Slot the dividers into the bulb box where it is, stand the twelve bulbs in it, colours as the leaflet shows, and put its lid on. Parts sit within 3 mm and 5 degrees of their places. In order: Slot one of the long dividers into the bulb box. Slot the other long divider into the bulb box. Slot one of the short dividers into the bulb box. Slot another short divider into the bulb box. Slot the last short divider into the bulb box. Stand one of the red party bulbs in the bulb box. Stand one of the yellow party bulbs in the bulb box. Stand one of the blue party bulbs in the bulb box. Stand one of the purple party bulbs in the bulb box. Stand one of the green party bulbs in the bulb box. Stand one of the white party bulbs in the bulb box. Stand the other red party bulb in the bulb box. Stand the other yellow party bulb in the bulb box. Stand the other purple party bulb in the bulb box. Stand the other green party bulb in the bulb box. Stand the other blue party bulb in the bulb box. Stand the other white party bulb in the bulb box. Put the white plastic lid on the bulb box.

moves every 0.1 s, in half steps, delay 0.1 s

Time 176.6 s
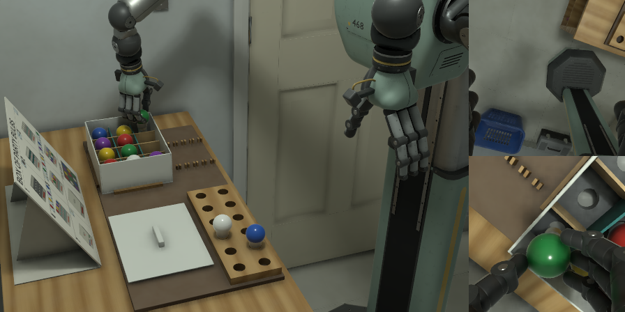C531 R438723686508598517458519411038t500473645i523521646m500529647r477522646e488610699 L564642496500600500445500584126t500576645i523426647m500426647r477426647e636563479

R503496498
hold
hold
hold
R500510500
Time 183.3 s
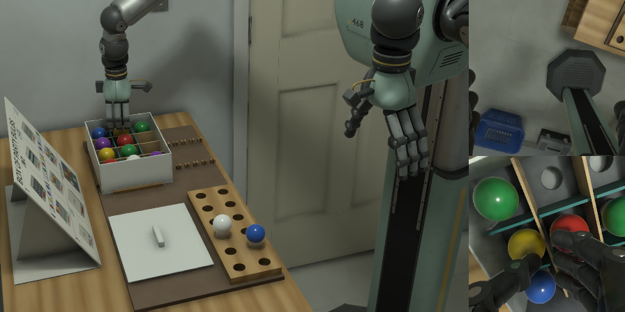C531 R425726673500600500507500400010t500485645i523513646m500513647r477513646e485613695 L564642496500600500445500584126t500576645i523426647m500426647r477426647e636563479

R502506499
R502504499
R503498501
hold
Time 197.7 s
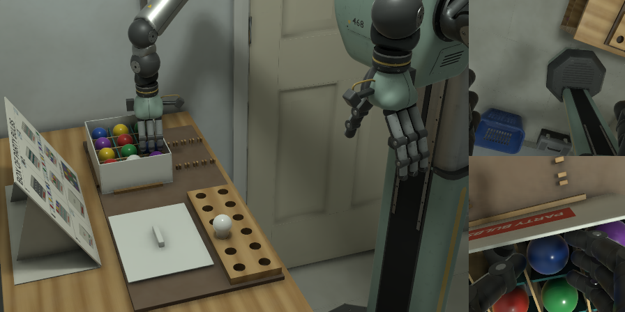C531 R448730657501600501517501402042t500471645i523527646m500531647r477527646e489613700 L564642496500600500445500584126t500576645i523426647m500426647r477426647e636562479

R502468499m500498500
R510452489t500497500i500503500m500501500r500503500
R522444467r500503500
R536456441499502498500
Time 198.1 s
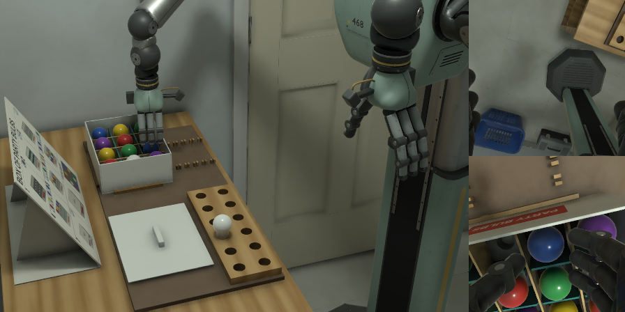C531 R449723655500600501518501402043t500469645i523529646m500530647r477529647e490611702 L564642496500600500445500584126t500576645i523426647m500426647r477426647e636562479

R546478420e477492467
R552494411r500501500e472494456
R553498409500502500500e469500448
R552500411e470502446
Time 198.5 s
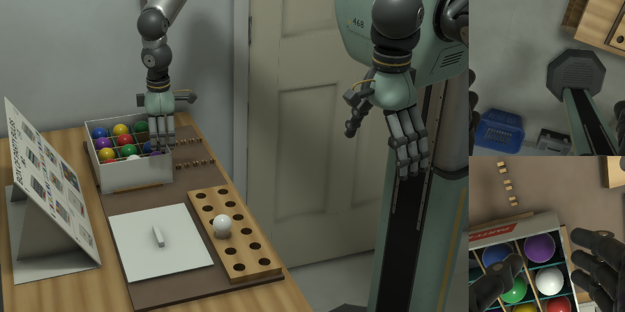C531 R459719638501600500516500401045t500468645i523531646m500531647r477531647e487609697 L564642496500600500445500584126t500576645i523426647m500426647r477426647e636563479

R556500409
R555498412500502500500
R554498410
R554500410499502498500
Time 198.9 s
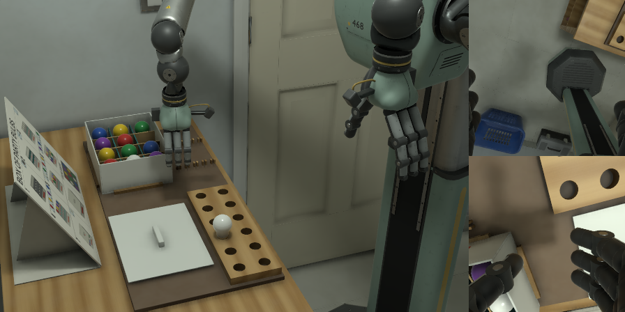C531 R471719619500600501515501401045t500468645i523531646m500531647r477531647e480611684 L564642496500600500445500584126t500576645i523426647m500426647r477426647e636563479

R552500411e477504417
R554498410
R553498409498502501500
R553500413
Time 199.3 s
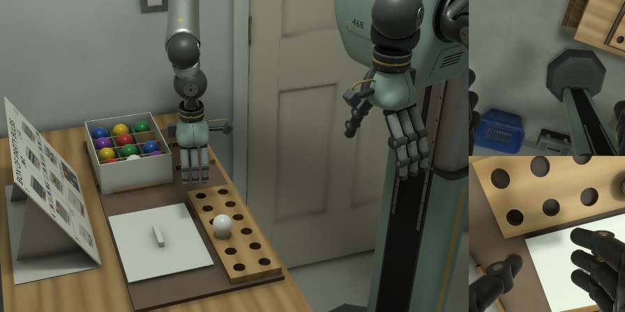C531 R482719599500600500514500401045t500468645i523531646m500531647r477531647e475612666 L564642496500600500445500584126t500576645i523426647m500426647r477426647e636563479

R553500413
R552500414e503512405
R549506421500502500500e508512409
R538510437e510510427
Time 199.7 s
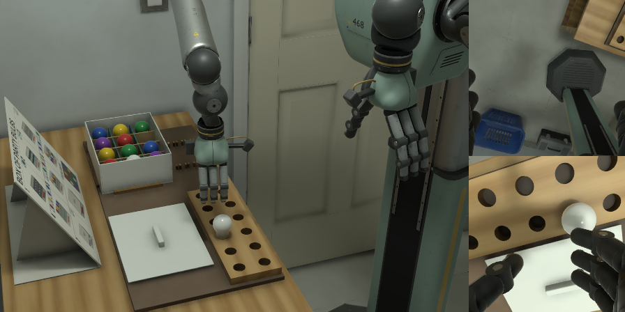C531 R493719580500600500513500401045t500468645i523531646m500531647r477531647e475615646 L565642496500600500445500584126t500576645i523426647m500426647r477426647e636563479

R526516459
R512514482
R505506497
hold
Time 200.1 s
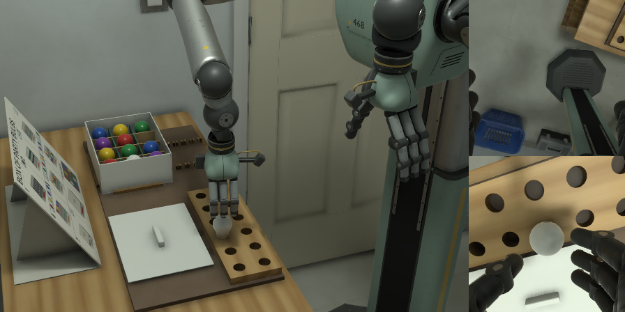C531 R498723572500600500512500401045t500468645i523531646m500531647r477531647e476618634 L565642495500600500445500584126t500576645i523426647m500426647r477426647e636563479

hold
hold
hold
hold
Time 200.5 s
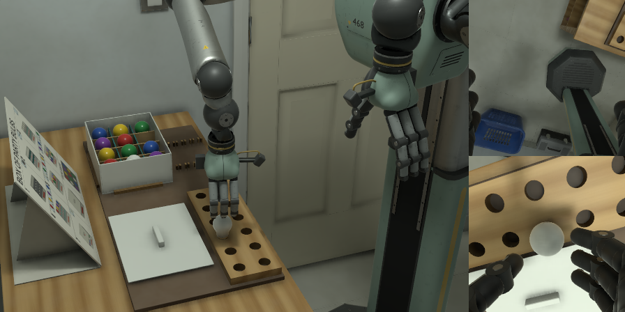C531 R498723572500600500512500401045t500468645i523531646m500531647r477531647e476618634 L565642496500600500445500584126t500576645i523426647m500426647r477426647e636563479

R500500504
R500500507
hold
hold
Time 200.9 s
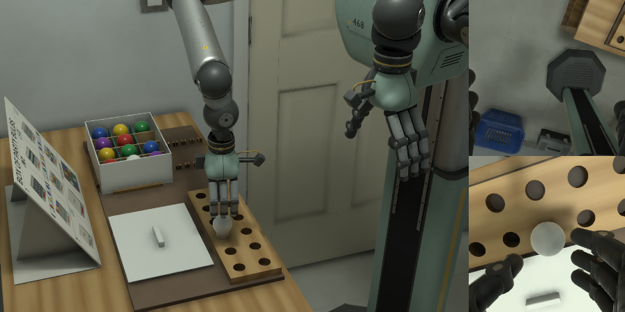C531 R498723572500600500512500401045t500468645i523531646m500531647r477531647e476618635 L565642495500600500445500584126t500576645i523426647m500426647r477426647e636563479

R501498502
R501500502
R500512500
R501528502
R501536502
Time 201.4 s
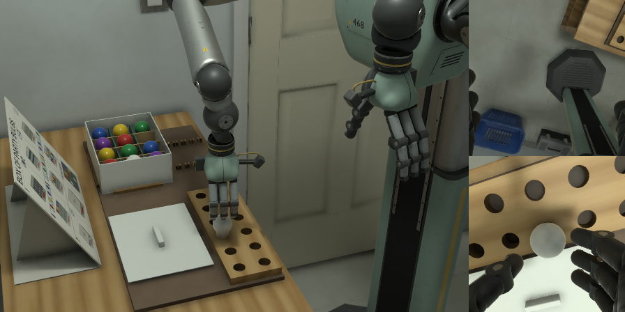C531 R498726572500600500512500401045t500468645i523531646m500531647r477531647e477620634 L565642495500600500445500584126t500576645i523426647m500426647r477426647e636563479

R501538502
R499532503
R501520502
R501510502
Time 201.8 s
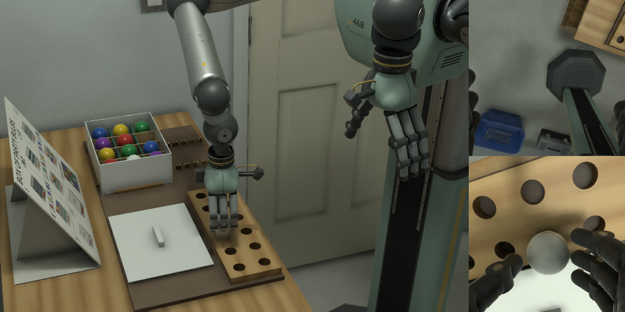C531 R498733572500600500512500401045t500468645i523531646m500531647r477531647e478624633 L565642495500600500445500584126t500576645i523426647m500426647r477426647e636563479

hold
hold
Rt500502500i500499500m500498500r500498500
Rt500505500i500495500m500494500r500495500
hold
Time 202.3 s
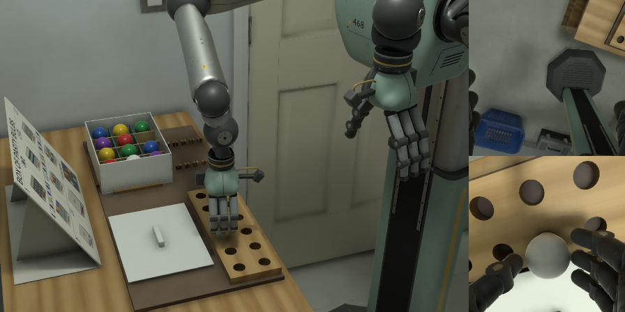C531 R498733572500600500512500401045t500468645i523531646m500531647r477531647e478625633 L565642496500600500445500584126t500576645i523426647m500426647r477426647e636563479

Rt500505500i500495500m500498500r500495500
Rt500501500i500501500m500498499r500499500
Rt500504499i500500499m500496499r500499500
Rt500506498i500499499m500494498r500499499
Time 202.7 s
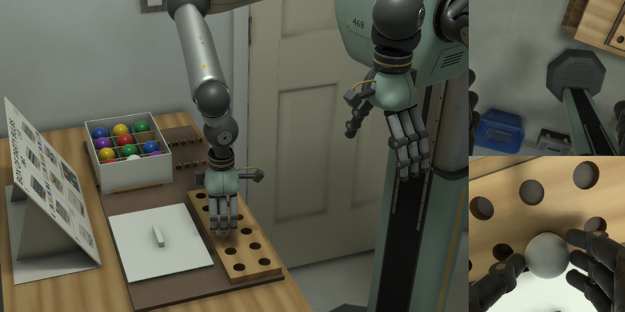C531 R498733572500600500512500401041t500471645i523526646m500529647r477525647e478625633 L565642495500600500445500584126t500576645i523426647m500426647r477426647e636563479

Ri500498500
R501496502t500507498i500498500m500493498r500498499
R501484502t500506499m500493499r500499500
R501468502t500505499m500492499
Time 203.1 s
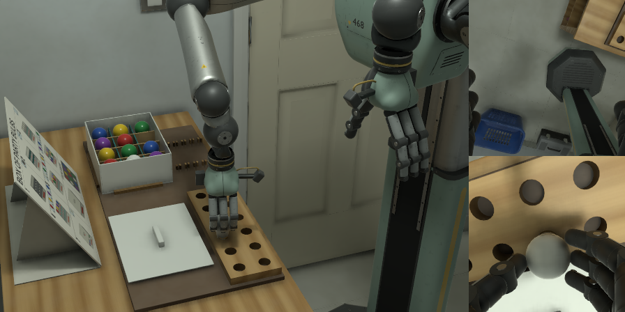C531 R498733572500600500512500401039t500472644i523525646m500530647r477524646e478624633 L565642495500600500445500584126t500576645i523426647m500426647r477426647e636563479

R501444502500498500500
R500424504500496500500e491452508
R496410512500496500500e490444518
R489408526500494500500e489442535
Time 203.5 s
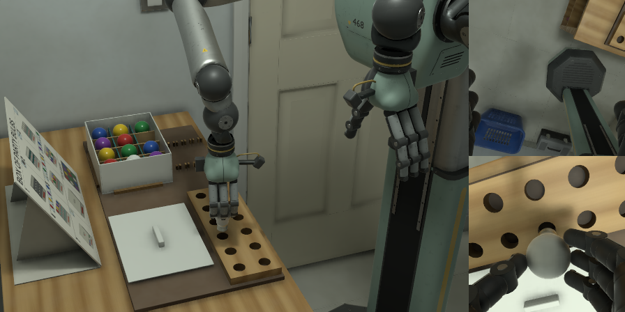C531 R498722572500600500514500401039t500473645i523524646m500530647r477524646e476618635 L565642495500600500445500584126t500576645i523426647m500426647r477426647e636563479

R474432552
R459462581
R450484596
R448496600
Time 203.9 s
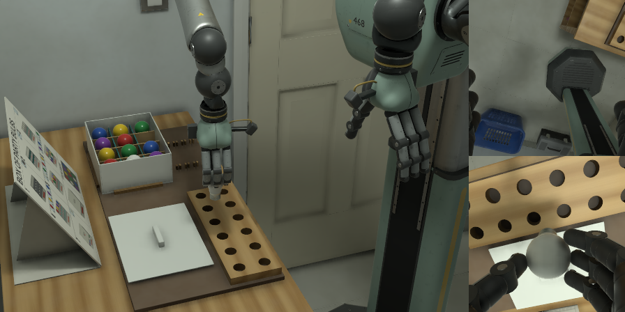C531 R491707585500600500516500401039t500473645i523524646m500530647r477524646e474608655 L565642495500600500445500584126t500576645i523426647m500426647r477426647e636562479

R448500600500502500500e510492601 Le497498502
R450500596e515490597
R449500597e522494593
R450498596500502500500
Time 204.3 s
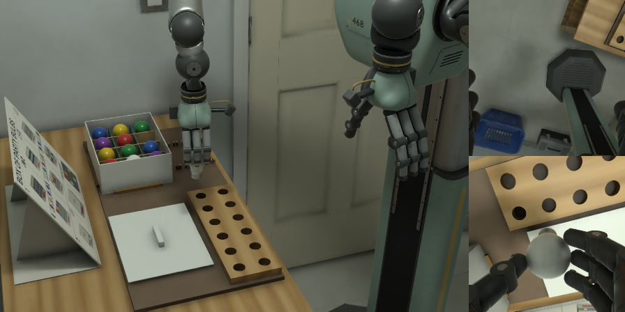C531 R480707604500600499515499401039t500473645i523524646m500530647r477524646e476607672 L564642496500600500445500584126t500576645i523426647m500426647r477426647e636562479

R449498597
R450500599503502501500
R450500596
R449500597501502502500
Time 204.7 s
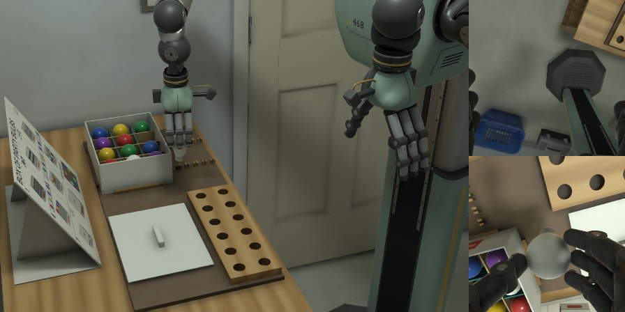C531 R469707625501600500514500401039t500473645i523524646m500530647r477524646e483607691 L565642496500600500445500584126t500576645i523426647m500426647r477426647e636562479

R450498596e537498557
R450498599e534496549
R450498599
R451500598501502502500
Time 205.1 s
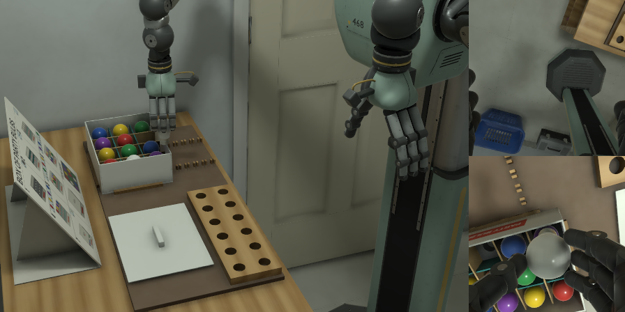C531 R456707649500600500513500401039t500473645i523524646m500530647r477524646e493607707 L564642496500600500445500584126t500576645i523426647m500426647r477426647e636562479

R452504595
R453514590
R465542568501496502500
R481566541501494502500
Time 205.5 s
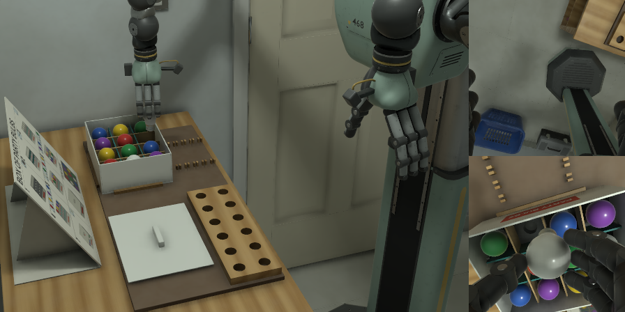C531 R446709667500600500513500401039t500473645i523524646m500530647r477524646e497608711 L564642496500600500445500584126t500576645i523426647m500426647r477426647e636562479

R491562520501494502500
R499542506501496502500
R504520500
hold
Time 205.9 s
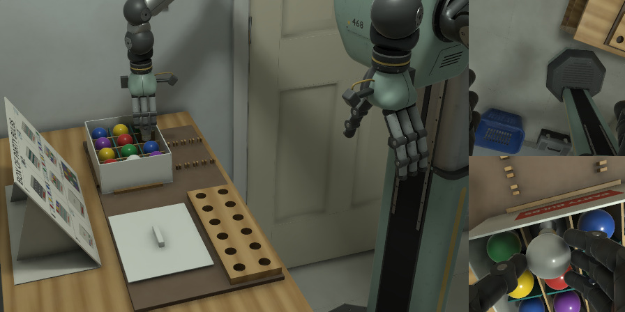C531 R443722672500600500517500401039t500473645i523524646m500530647r477524646e495611709 L564642496500600500445500584126t500576645i523426647m500426647r477426647e636562479

hold
hold
R502498499
hold
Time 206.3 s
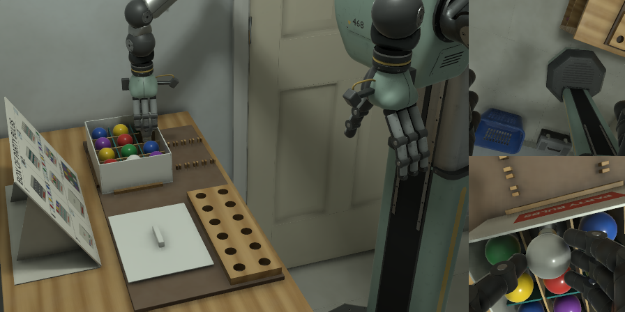C531 R443722672500600500517500401039t500473645i523524646m500530647r477524646e495611709 L564642496500600500445500584126t500576645i523426647m500426647r477426647e636562479

hold
R502498496
hold
hold
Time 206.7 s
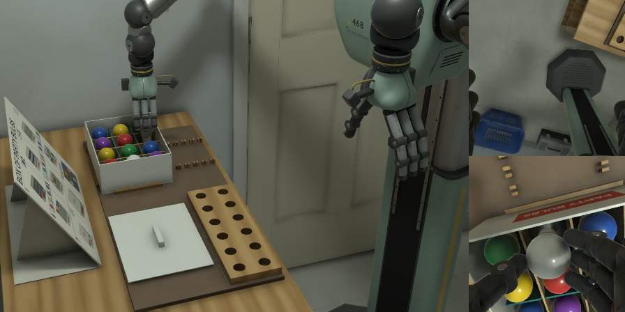C531 R443723672500600500517500401039t500473645i523524646m500530647r477524646e495611709 L564642496500600500445500584126t500576645i523426647m500426647r477426647e636562479

hold
R503510501500498500500
R501524502e485500484
R501528502e486500483
